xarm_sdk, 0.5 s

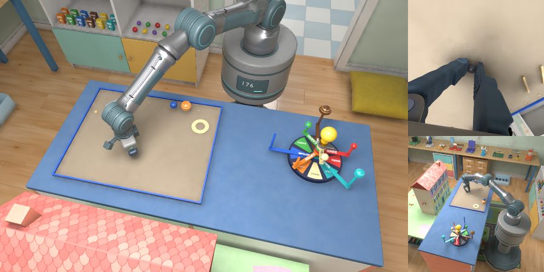R 622 -416 22, -14 -11 -98, -76 -63 18, 17. Base. Camera 1154 13 1009, -54 -14 -83, -22 97 -1
arm.set_servo_cartesian([622.1, -415.6, 21.7, 169.7, 0.5, -50.4])
arm.set_gripper_position(163)
base.move(0.0, 0.0, 0.0)

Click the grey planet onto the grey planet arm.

arm.set_servo_cartesian([602.9, -324.3, 67.8, 169.7, 0.7, -49.9])
arm.set_gripper_position(108)
base.move(-0.1, 0.2, 0.0)
